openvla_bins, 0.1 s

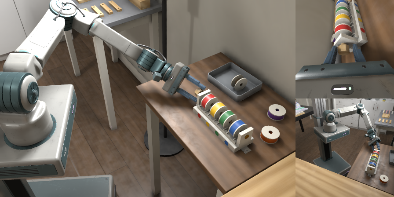R 182 -19 1117, 82 55 -19, -46 81 36, 43. Camera 1591, -4 -73 -68

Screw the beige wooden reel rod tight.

128 128 129 112 109 150 100
